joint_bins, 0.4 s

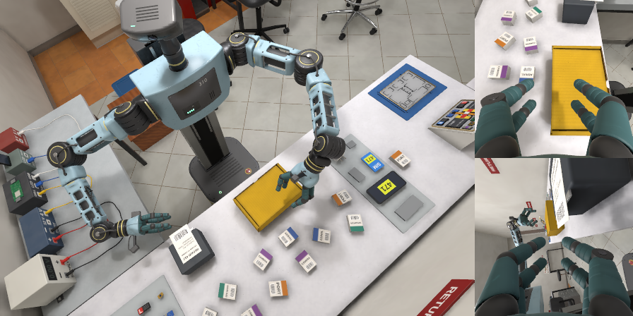R joints 109 111 -134 100 -13 67 -109, 371 -364 98, 44 88 -18, -13 -13 -98, 23, tips 18 -19 131, 19 19 131, -19 19 131, -19 -19 132. L joints 93 28 -93 67 -55 66 -147, 586 37 151, 2 -62 -78, -100 -3 0, 57, tips 19 37 131, 19 -37 131, -19 -36 131, -19 36 131. Torso joints 676. Base. Camera 741 -168 962, -42 17 -89, 59 79 -13

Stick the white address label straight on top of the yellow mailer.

110 96 123 120 173 117 117 52 128 128 128 128 128 128 128 128 128 128 128 128 129 128 126 128 130 127 128 129 128 128 128 128 128 128 128 128 128 128 128 128 128 128 128 128
